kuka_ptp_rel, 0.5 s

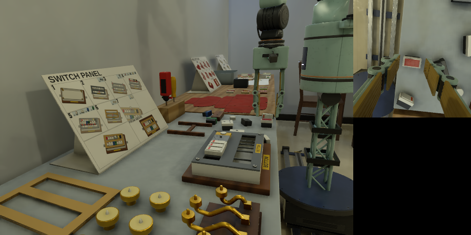R joints -63 60 123 -3 -3 -24, 302 543 71, 0 1 -100, 100 0 0, 57. Torso joints 345. Base. Camera 284 1505 304, 38 -89 -26, -92 -38 -5

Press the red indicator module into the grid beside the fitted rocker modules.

PTP_REL {A1 -0.08, A2 0.32, A3 -0.17, A4 0.51, A5 -0.14, A6 -0.43}
